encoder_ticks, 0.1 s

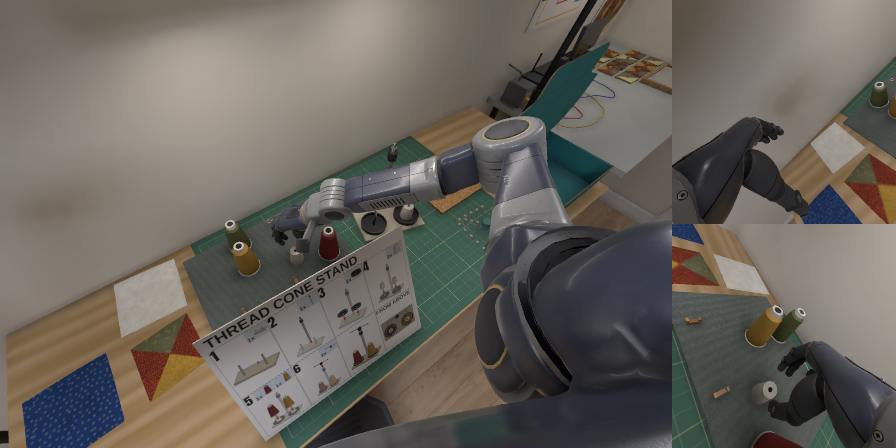R joints 37 76 -119 86 62 -25 22, 510 -81 93, 0 0 -100, 71 71 0, 45, tips 15 17 124, 24 76 125, 6 77 125, -10 40 66, -22 39 59. L joints 80 69 -55 109 68 -93 14, 443 380 370, 0 0 -100, -100 0 0, 96, tips 15 12 123, 21 -106 124, 4 -106 125, -13 -107 122, -28 -104 102. Torso joints 744. Base. Head -23 54. Camera 101 -27 735, 54 -23 -81, -39 -92 0
2469,2917,694,3022,2749,1763,2301,45,15,17,124,24,76,125,6,77,125,-10,40,66,-22,39,59,2957,2839,1424,3284,2817,991,2208,96,15,12,123,21,-106,124,4,-106,125,-13,-107,122,-28,-104,102,744,0,0,2048,1788,2666

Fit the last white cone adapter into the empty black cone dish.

2469,2911,693,3016,2745,1766,2300,45,15,17,124,24,76,125,6,77,125,-10,40,66,-21,39,59,2957,2839,1424,3284,2817,991,2208,96,15,12,123,21,-106,124,4,-106,125,-13,-107,122,-28,-104,102,744,0,0,2048,1790,2665
